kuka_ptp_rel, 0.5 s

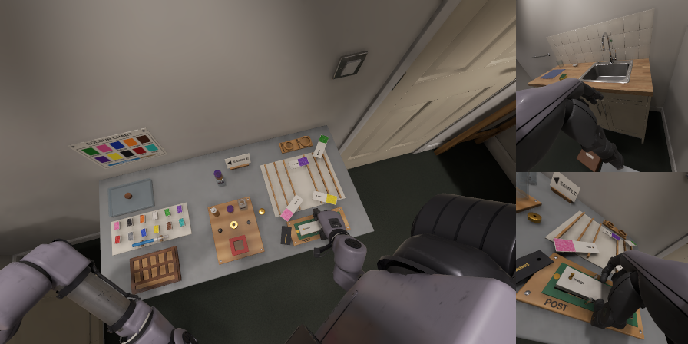R joints -53 -6 104 -55 -28 79, 128 -288 19, 3 1 -100, 77 -63 2, 18, tips 15 23 109, 23 68 110, 5 45 64, -12 42 57, -28 40 51. L joints 20 -1 105 -47 -100 85, 509 394 335, 40 14 -91, 12 -99 -10, 96, tips 15 12 123, 26 -105 124, 5 -106 125, -16 -106 122, -40 -102 103. Torso joints 730. Base. Camera 200 -40 887, 26 -26 -93, -71 -71 0

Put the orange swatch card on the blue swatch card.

R: PTP_REL {A1 0.54, A2 0.40, A3 -1.49, A4 -1.27, A5 0.41, A6 1.86}
R: GRIP(2.7)
